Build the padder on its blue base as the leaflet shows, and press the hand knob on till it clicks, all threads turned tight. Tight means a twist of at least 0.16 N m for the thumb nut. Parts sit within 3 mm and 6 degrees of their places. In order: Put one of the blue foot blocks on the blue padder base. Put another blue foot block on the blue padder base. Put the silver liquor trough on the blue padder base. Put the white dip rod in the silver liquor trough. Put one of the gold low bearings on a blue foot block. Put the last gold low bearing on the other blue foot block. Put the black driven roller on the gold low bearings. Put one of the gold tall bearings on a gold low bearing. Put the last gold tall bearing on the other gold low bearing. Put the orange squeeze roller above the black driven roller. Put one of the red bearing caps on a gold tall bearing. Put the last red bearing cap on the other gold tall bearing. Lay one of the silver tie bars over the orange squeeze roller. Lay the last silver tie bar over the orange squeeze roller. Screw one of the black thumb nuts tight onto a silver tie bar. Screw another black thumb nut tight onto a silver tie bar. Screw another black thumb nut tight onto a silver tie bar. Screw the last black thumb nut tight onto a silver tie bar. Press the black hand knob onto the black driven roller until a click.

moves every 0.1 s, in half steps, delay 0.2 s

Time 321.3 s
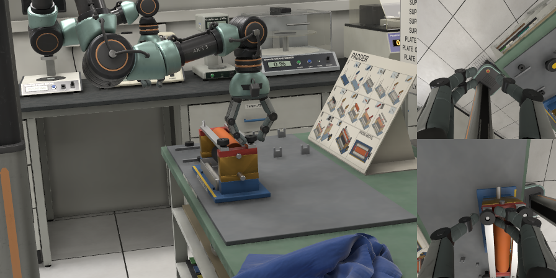C514 R520591636500600500401500484025t500478645i512521646m488520646e446541605 L452580789500600500583500445032t500525646i512476647m488476647e376538773

Ri500500501m500495500
Rt500499500i500499500m500499500
Rt500509497i500492497m500493497
Rt500518492i500484494m500487494
Ri500485495
R500498500500508500500t500517493i500485495m500487495
R499498497500546500500
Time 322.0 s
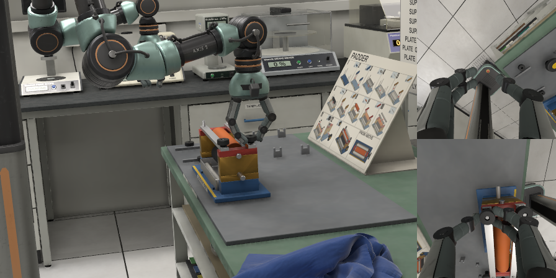C514 R519591636500600500401500484017t500482645i512518646m488516646e446541605 L452580789500600500583500445032t500525646i512476647m488476647e376538773

R499498497500588500500t500517493i500484494m500486495
R497498496500612500500t500518492
R497498496500618500500t500521491i500482493m500484494
R497498496500618500500t500523489i500480492m500482493
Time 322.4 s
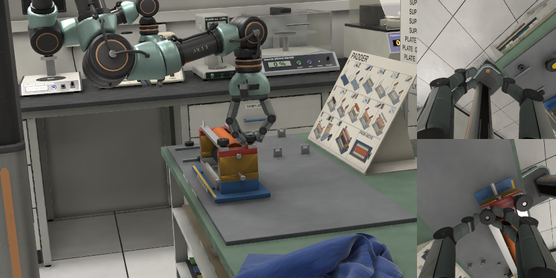C514 R520591636500600500403500526017t500482645i512518646m488515646e446541605 L452580789500600500583500445032t500525646i512476647m488476647e376538773

R495498497500618500500
R495498497500616500500
R495498497500614500500
R494498499500616500500
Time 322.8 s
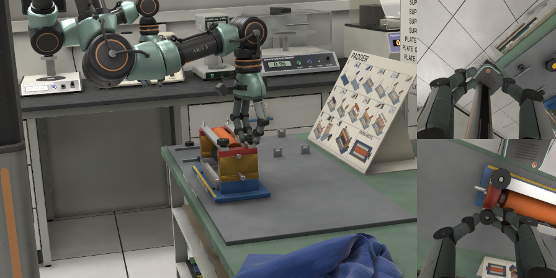C514 R520591635500600500465500594016t500482644i512517646m488515646e446541604 L452580789500600500583500445032t500525646i512476647m488476647e376538773

R493498501500614500500
R493498501500614500500
R495498502500616500500
R494498503500616500500
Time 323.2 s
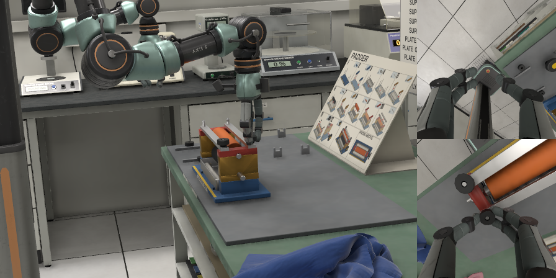C514 R519591635500600500538500593016t500482644i512517646m488515646e446541604 L452580789500600500583500445032t500525646i512476647m488476647e376538773

R494496503500618500500
R495496504502614501500
R495498504502616501500
R497496505501616498500
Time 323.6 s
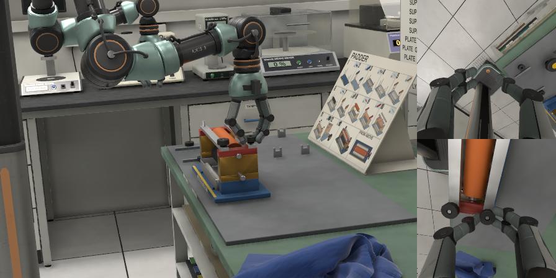C514 R519591635500600500594500533017t500482644i512518646m488515646e445541604 L452580789500600500583500445032t500525646i512476647m488476647e376538773

R497496505500614500500
R499496506500614500500
R500496504500618500500
R500496504501616498500
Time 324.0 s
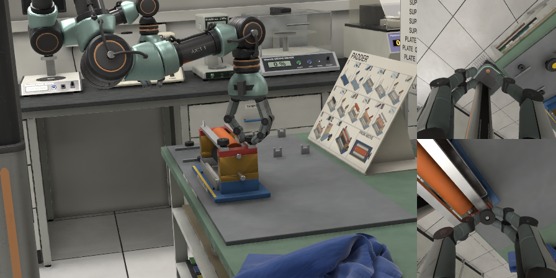C514 R519591635500600500587500451016t500482644i512518646m488515646e445541605 L452580789500600500583500445032t500525646i512476647m488476647e376538773

R500496504501618498500
R501496503503616499500
R503496504503614499500
R503496502500616500500
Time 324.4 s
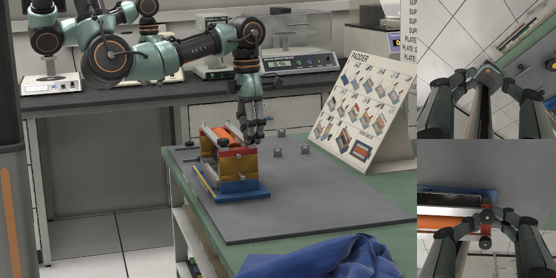C514 R519591636500600500521500402016t500482644i512518646m488515646e445541605 L452580789500600500583500445032t500525646i512476647m488476647e376538773

R502496501500618500500
R502496501501616498500
R503496499501582498500
R501496498500536500500
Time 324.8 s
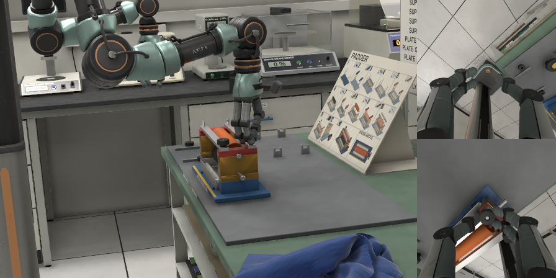C514 R519591636500600500440500420016t500482644i512518646m488515646e446541606 L452580789500600500583500445032t500525646i512476647m488476647e376538773

R500496500
hold
Rt500521491i500482493m500484494
R500496500501500498500t500510496i500491497m500493497
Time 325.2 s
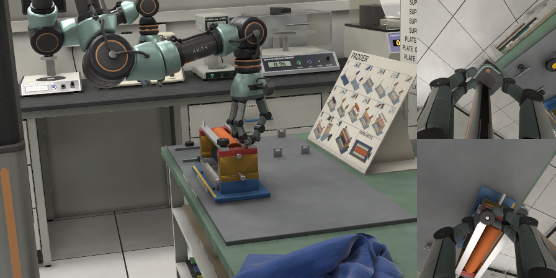C514 R519591636500600500422500438016t500482644i512518646m488515646e446541606 L452580789500600500583500445032t500525646i512476647m488476647e376538773

R500496500501502498500t500499500i500501500m500501500
Rt500498500i500502500m500502500
R500498500t500497500i500502500m500502500
R498500499500466500500t500496500i500503500m500503500
R497500501500420500500t500496500i500503499m500506499
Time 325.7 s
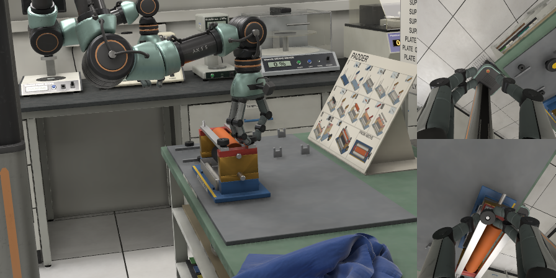C514 R519591636500600500421500439021t500481645i512520647m488518647e446541605 L452580789500600500583500445032t500525646i512476647m488476647e376538773

R496500500500390500500i500503499m500506499
R496500500498382499500t500498501i500502500m500504500
R496498500498380499500
R496498500500380500500
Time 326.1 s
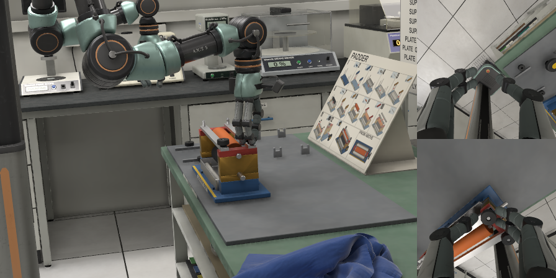C514 R519591636500600500468500405029t500477645i512523646m488523646e446541606 L452580789500600500583500445032t500525646i512476647m488476647e376538773

R495498497500380500500t500499500
R495498497500382500500
R497498498500378500500
R497498496500380500500
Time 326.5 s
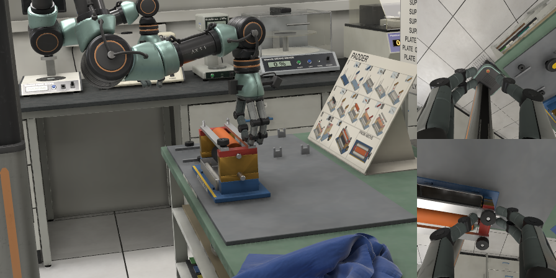C514 R519591636500600500561500421032t500475646i512524647m488524646e445541605 L452580789500600500583500445032t500525646i512476647m488476647e376538773

R497500496500380500500
R499498497500382500500
R499498497500382500500
R499498497500382500500
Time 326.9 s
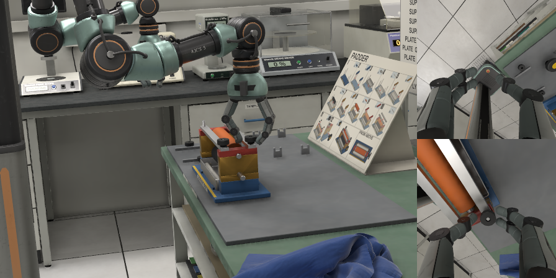C514 R518591636500600500599500485032t500475645i512524647m488524646e445541605 L452580789500600500583500445032t500525646i512476647m488476647e376538773

R499498497500380500500
R499498497500380500500
R499498497498380499500
R501498498498382499500
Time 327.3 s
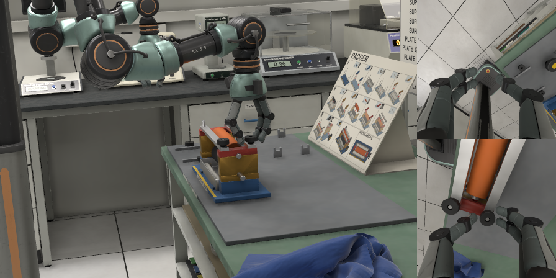C514 R519591635500600500575500566032t500475645i512524647m488524646e445541604 L452580789500600500583500445032t500525646i512476647m488476647e376538773

R500498500500382500500
R500498500500380500500
R501500498500382500500
R501500498500384500500
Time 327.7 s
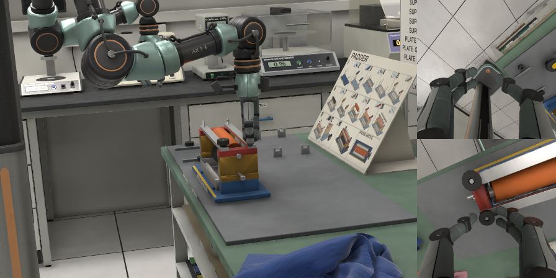C514 R519591635500600500498500600032t500475645i512524647m488524646e446541605 L452580789500600500583500445032t500525646i512476647m488476647e376538773

R500498500500414500500
R498498499500460500500
hold
hold
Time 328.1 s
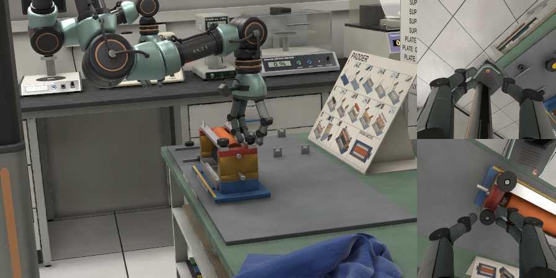C514 R520591635500600500434500575032t500475645i512524647m488524646e446541605 L452580789500600500583500445032t500525646i512476647m488476647e376538773

Rt500502500i500498500m500499500
Rt500505500i500495500m500495500
Ri500495500
Rt500505500i500495500m500495500
Rt500505500i500495500m500495500
Rt500505500i500498500m500495500
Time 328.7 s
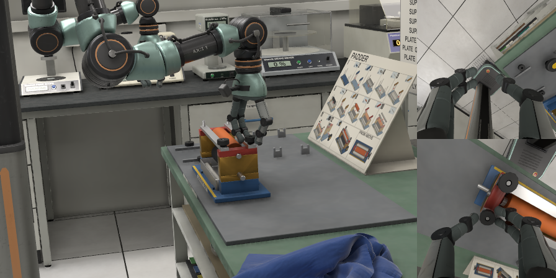C514 R519591635500600500434500575025t500479645i512521647m488521647e446541605 L452580789500600500583500445032t500525646i512476647m488476647e376538773

Rt500500499i500500499m500495500
Rt500503499i500497499m500499500
Rt500513495i500489497m500492497
Rt500522491i500482494m500485494
Rt500526488i500479492m500481492
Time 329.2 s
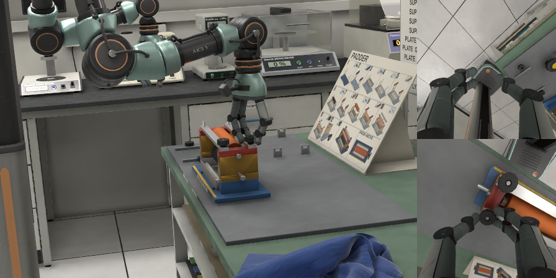C514 R519591635500600500434500575020t500481646i512519647m488517647e446541605 L452580789500600500583500445032t500525646i512476647m488476647e376538773

R497498498500532500500
R497498498500574500500t500525488
R496498500500602500500i500479492
R494498499500610500500
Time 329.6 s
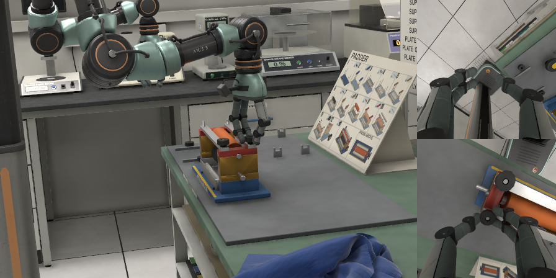C514 R519591635500600500446500584016t500483645i512518647m488516646e446541604 L452580789500600500583500445032t500525646i512476647m488476647e376538773

R496498500500610500500
R496498500500608500500
R495498502500608500500
R495498502500610500500
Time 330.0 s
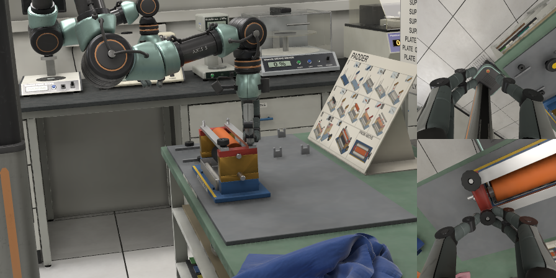C514 R519591635500600500521500598016t500483645i512517646m488516646e446541604 L452580789500600500583500445032t500525646i512476647m488476647e376538773

R495498502500610500500
R496498503500608500500
R496498503500612500500
R496496503500610500500
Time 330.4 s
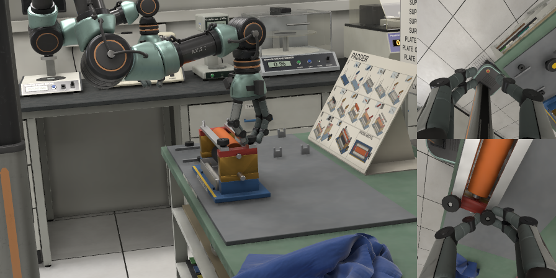C514 R519591635500600500589500545016t500483645i512517646m488516646e445541604 L452580789500600500583500445032t500525646i512476647m488476647e376538773

R498496503500610500500
R498496503500606500500
R498496503500578500500
R499496502500536500500
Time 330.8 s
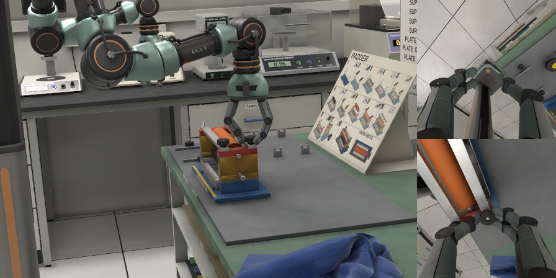C514 R519591636500600500595500468016t500483645i512518647m488516646e445541605 L452580789500600500583500445032t500525646i512476647m488476647e376538773

R497496501
hold
R497496501500502500500
R499496502500534500500
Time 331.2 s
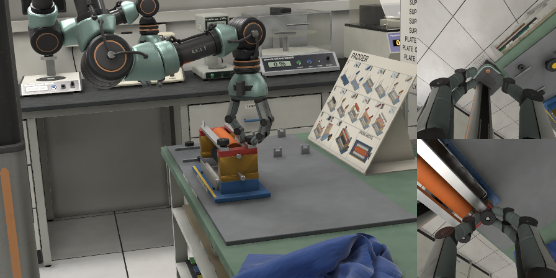C514 R519592636500600500588500453016t500483645i512518647m488516646e445541605 L452580789500600500583500445032t500525646i512476647m488476647e376538773

R499496502500580500500
R499496502500608500500
R501496503500612500500
R499498502500582500500
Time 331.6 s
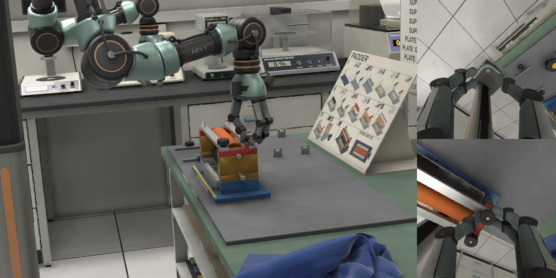C514 R519591636500600500565500424016t500483645i512518647m488516646e445541605 L452580789500600500583500445032t500525646i512476647m488476647e376538773

R499498502498540499500
Rt500524488i500479491m500480491
hold
R500498500501502498500
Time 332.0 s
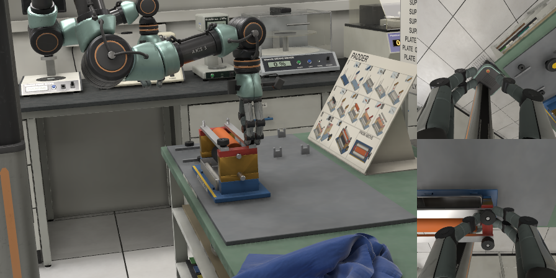C514 R519591636500600500524500403017t500483645i512518647m488517647e446541606 L452580789500600500583500445032t500525646i512476647m488476647e376538773

R500498500501534498500
R500498500500578500500
R500498500500578500500
R503498499500542500500
